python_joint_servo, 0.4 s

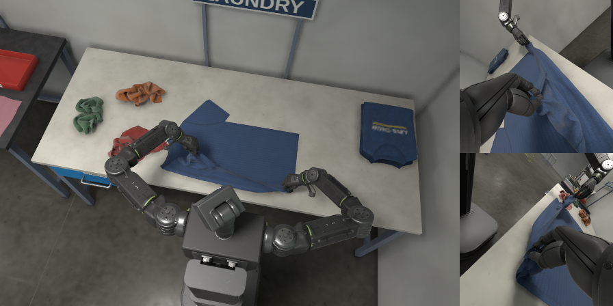R joints 84 70 -111 106 119 -47 -74, 412 -252 874, 0 -1 -100, 1 100 -1, 0, tips 17 42 102, 19 52 107, 4 44 105, -10 40 102, -24 42 92. L joints 78 62 -89 94 118 -63 -68, 485 242 942, 0 1 -100, 0 100 1, 0, tips 14 -45 99, 20 -53 106, 2 -47 104, -10 -43 102, -24 -45 92. Torso joints 744. Base. Camera -251 -48 2467, 45 6 -89, 18 -98 2
right.servo_j([1.471, 1.219, -1.945, 1.849, 2.079, -0.820, -1.288])
right.gripper.move(0.000)
right.move_thumb(0.017, 0.042, 0.102)
right.move_index(0.019, 0.052, 0.107)
right.move_middle(0.004, 0.044, 0.105)
right.move_ring(-0.010, 0.040, 0.102)
right.move_little(-0.024, 0.042, 0.092)
left.servo_j([1.364, 1.082, -1.553, 1.641, 2.056, -1.107, -1.194])
left.gripper.move(0.000)
left.move_thumb(0.014, -0.045, 0.099)
left.move_index(0.020, -0.053, 0.106)
left.move_middle(0.002, -0.047, 0.104)
left.move_ring(-0.010, -0.043, 0.102)
left.move_little(-0.024, -0.045, 0.092)
torso.move(0.744)
base.move(0.000, 0.000, 0.000)

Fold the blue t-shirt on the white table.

right.servo_j([1.494, 1.274, -1.958, 1.914, 2.053, -0.827, -1.264])
right.move_thumb(0.018, 0.069, 0.083)
right.move_index(0.016, 0.025, 0.094)
right.move_middle(0.004, 0.035, 0.099)
right.move_ring(-0.010, 0.041, 0.102)
left.servo_j([1.386, 1.236, -1.535, 1.869, 2.040, -1.108, -1.101])
left.move_thumb(0.018, -0.066, 0.085)
left.move_index(0.016, -0.028, 0.095)
left.move_middle(0.004, -0.040, 0.100)
